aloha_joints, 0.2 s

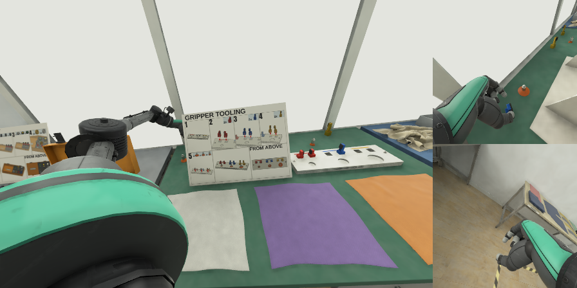R joints 73 147 -76 123 86 -45 37, 221 -626 977, 0 -1 -100, 66 -75 0, 17, tips 15 25 124, 15 69 126, 6 43 74, -10 41 66, -22 39 60. L joints -57 98 45 39 152 -62 -35, 454 694 911, 13 -43 -89, -96 -29 0, 23, tips 15 -20 124, 15 -74 126, 6 -44 75, -10 -40 66, -22 -39 59. Torso joints 211. Base. Head 49 26. Camera 135 69 1281, 51 67 -53, 74 -66 -12
[-0.989, 1.704, 0.789, 0.686, 2.655, -1.075, -0.615, 0.24, 0.015, -0.020, 0.124, 0.015, -0.074, 0.126, 0.006, -0.044, 0.075, -0.010, -0.040, 0.066, -0.022, -0.039, 0.059, 1.268, 2.565, -1.322, 2.150, 1.504, -0.787, 0.646, 0.17, 0.015, 0.025, 0.124, 0.015, 0.069, 0.126, 0.006, 0.043, 0.074, -0.010, 0.041, 0.066, -0.022, 0.039, 0.060, 0.211, 0.000, 0.000, 0.000, 0.849, 0.452]

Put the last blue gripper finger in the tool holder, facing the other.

[-0.989, 1.704, 0.789, 0.685, 2.655, -1.072, -0.616, 0.24, 0.014, -0.020, 0.124, 0.015, -0.074, 0.126, 0.006, -0.044, 0.075, -0.010, -0.040, 0.065, -0.021, -0.039, 0.059, 1.268, 2.565, -1.322, 2.150, 1.504, -0.787, 0.646, 0.18, 0.015, 0.025, 0.124, 0.015, 0.069, 0.126, 0.006, 0.043, 0.074, -0.010, 0.041, 0.066, -0.021, 0.039, 0.060, 0.211, 0.000, 0.000, 0.000, 0.846, 0.452]
